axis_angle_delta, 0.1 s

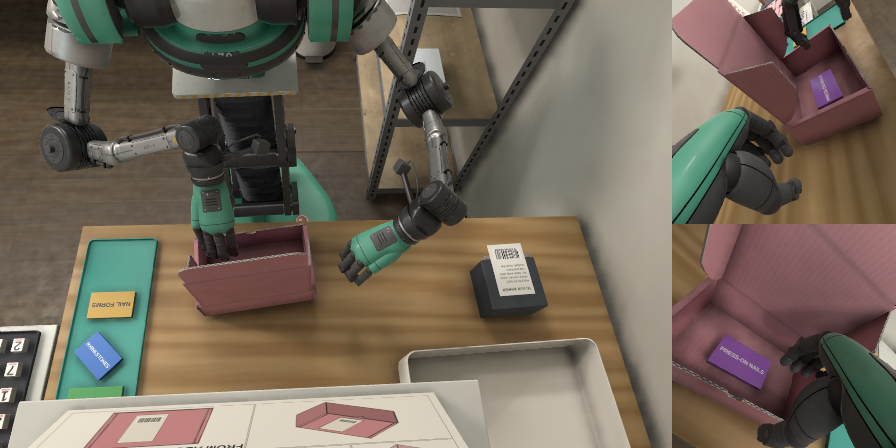R 404 -16 895, -3 0 -100, 100 4 -3, 71, tips 15 4 125, 21 89 126, 4 90 125, -12 91 122, -27 90 109. L 488 238 902, 4 -10 -99, -29 95 -11, 25, tips 15 -26 124, 21 -67 125, 4 -66 125, -13 -67 122, -28 -69 109. Base. Camera 776 121 1696, -42 9 -90, 10 99 5

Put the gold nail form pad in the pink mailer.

right position: -0.1 -5.5 0.1; rotation: -0.06 0.52 -0.85 4.7; gripper: 7.1; thumb: 0.0 0.0 0.0; index: 0.0 0.0 0.0; middle: 0.0 0.0 0.0; ring: 0.0 0.0 0.0; little: 0.0 0.1 -0.1
left position: 0.0 0.0 -0.1; gripper: 2.6; thumb: 0.0 0.1 0.0; index: 0.0 0.0 0.1; middle: 0.0 0.1 -0.1; little: 0.0 0.0 0.0
base: 0.0 0.0 0.0
